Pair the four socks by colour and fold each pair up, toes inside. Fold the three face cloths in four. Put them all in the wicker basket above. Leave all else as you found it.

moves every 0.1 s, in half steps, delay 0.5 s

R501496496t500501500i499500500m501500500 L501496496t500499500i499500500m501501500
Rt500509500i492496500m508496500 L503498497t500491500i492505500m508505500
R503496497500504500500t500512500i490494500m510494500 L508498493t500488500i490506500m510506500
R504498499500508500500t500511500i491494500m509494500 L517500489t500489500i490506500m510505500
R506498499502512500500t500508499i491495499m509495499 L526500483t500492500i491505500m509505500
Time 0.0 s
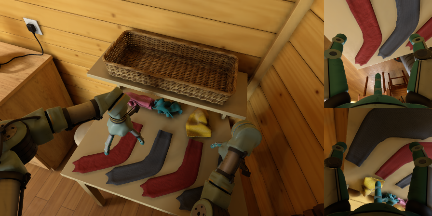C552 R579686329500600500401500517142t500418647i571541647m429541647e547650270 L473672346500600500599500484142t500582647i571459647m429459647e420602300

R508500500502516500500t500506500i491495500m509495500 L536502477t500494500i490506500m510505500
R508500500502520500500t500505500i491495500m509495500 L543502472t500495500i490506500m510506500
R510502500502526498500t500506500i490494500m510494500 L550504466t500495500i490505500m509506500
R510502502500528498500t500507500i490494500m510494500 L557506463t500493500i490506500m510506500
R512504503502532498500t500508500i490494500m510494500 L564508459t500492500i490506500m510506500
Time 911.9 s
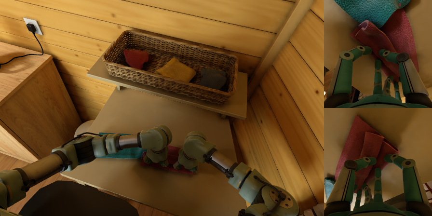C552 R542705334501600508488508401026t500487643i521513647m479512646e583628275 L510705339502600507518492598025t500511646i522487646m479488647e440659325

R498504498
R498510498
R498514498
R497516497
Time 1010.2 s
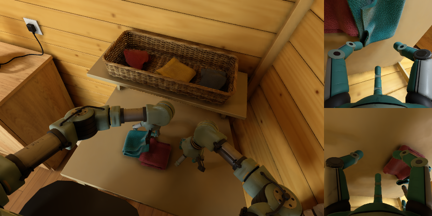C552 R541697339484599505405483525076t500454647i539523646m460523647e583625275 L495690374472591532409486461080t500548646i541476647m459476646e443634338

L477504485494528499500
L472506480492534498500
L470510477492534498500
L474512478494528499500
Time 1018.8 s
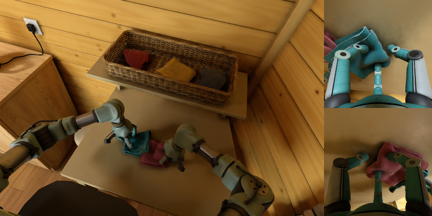C552 R523709344480598506406479525051t500467647i529517647m471517647e574635284 L475709365521598497403521513050t500533647i528484646m472484646e400659335

R498502498500500502500i495497500m505497500 L500502498500500498500i495503500m505503500
R497502497501500504500t500505500m506496500 L500502498499500496500
R497502497501500506500t500503500i494497499m506496499 L500502498499500494500t500494498i491505497m509506497
R497502497502500509500i494497499 L500502498500500492500t500488495i483510493m517510493
R496502499t500505498i493496497m508496497 L500502498500500492500t500488495i483509493m517509493
R498502500501500506500t500501500i498499500m503499500 L500500498499500494500t500494498i490505497m510505497
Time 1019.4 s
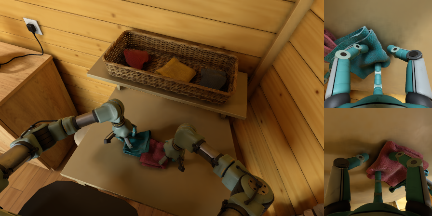C552 R523709344480598506406479525052t500469647i531518647m470518647e574635284 L475709365521598497403522513048t500531647i528484647m472484647e400659335

Rt500503499i496497499m505497498 L498500498499500496500t500499501i496501500m504502500
Rt500508498i490494497m511494496 Lt500502502i499500501m501500501
Rt500498501i499499501m500500501 L498500498m500500501
Lt500501501i499500500
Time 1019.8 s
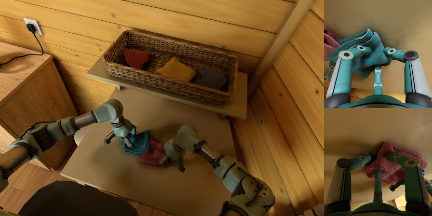C552 R523709344476597507407475525042t500473647i526515647m474515647e575635283 L475709365525597497404525513027t500520644i519490644m481490644e399660334

Rm495502502 Lt500501501i500499501m500499501
Rt500498500i502501501m496502501
Ri502501501m496502501 Lm500499501
Rm496502501
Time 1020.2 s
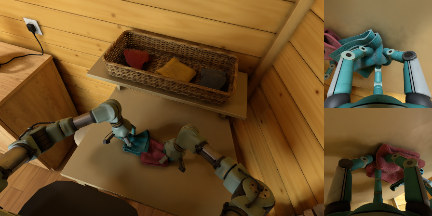C552 R522709344474596507407473525029t500479645i521512645m481512645e575636282 L475709365528596496405528513025t500520645i518490645m482490645e398661334

R498502498500500500500 L498502498499500496500i500499500m499499500
R498502498502500502500i503501501m497501501 L498502498498500489500
R498502498501500504500 L498504498497500485500e487522483
L498504498498500483500i500500501
L498504498499500487500
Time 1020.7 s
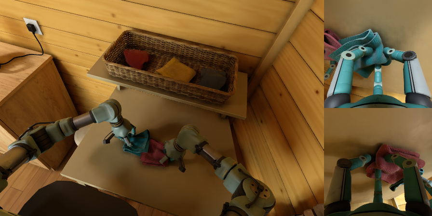C552 R523709344474596507407473525037t500473646i522513647m477514646e575636282 L475709365528596496405528513027t500522646i519489646m481489646e398661334

Rm498500501 L498502498
R498502498500500500500
hold
hold
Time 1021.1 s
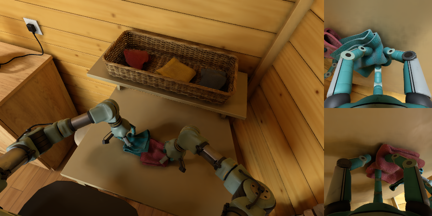C552 R522709344472596508408471525038t500473646i523514647m476514647e575637281 L476709365533594495407533512028t500522646i519489645m480489646e396662333

Rt500515500
Rt500512503
hold
hold
Rt500501500
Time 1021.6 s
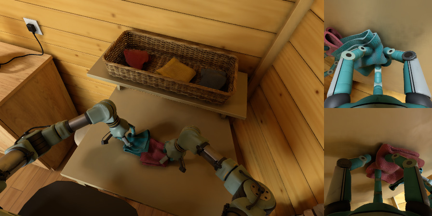C552 R522709344471595508408470525038t500473646i523514647m476514647e575637281 L475709365537593495408538512028t500522646i519489646m480489646e394664331

hold
hold
hold
hold
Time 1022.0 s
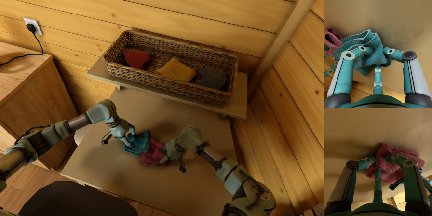C552 R522709344471595508408470525031t500485649i523514647m476514647e575637281 L475709365537593495408538512028t500522646i519489646m480489646e394664331

Lt500486501
hold
Lt500489500
hold
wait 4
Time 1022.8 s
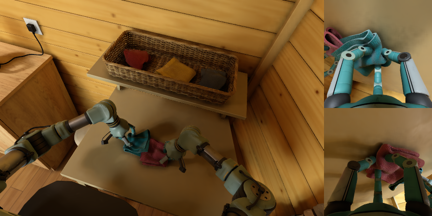C552 R522709344471595508408470525030t500486649i523514647m476514647e575637281 L475709365537593495408538512024t500513648i520488646m480488646e394664331

hold
Ri490494501m510494501
hold
Ri488493499m512493499
Rm510494498
R501504496
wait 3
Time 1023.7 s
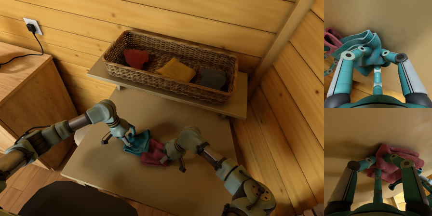C552 R522709344471595508408470525024t500485649i520511649m480512649e575637281 L475709365537593495408538512023t500511648i520488647m480487646e394664331

hold
Li490507500m509507501
hold
Lm509507500
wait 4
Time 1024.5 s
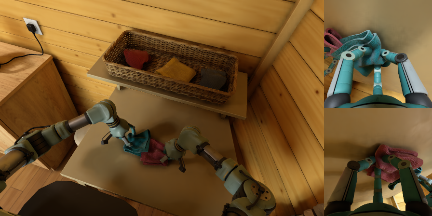C552 R522709344471595509408470524021t500485649i517510649m482510649e575637281 L475709365537593495408538512022t500511648i519488647m481487647e394664331

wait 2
R501502496 L498504498
R501500496 L498500498
R501496496 L498496498
R503490497 L498490498
R503484497 L498486498
R501480496 L498480498
R499476496500500500500 L497474497
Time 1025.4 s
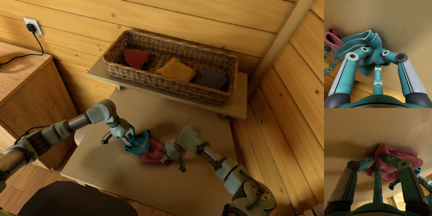C552 R522709344471595509408470525020t500485649i517510649m482509649e575637281 L476709365538592495408538512018t500512648i517490649m482490649e394664331

R497472495 L497470495
R495466495502500502500 L495466495
R495462493501500504500 L493464492
R493460492501500506500 L493460492
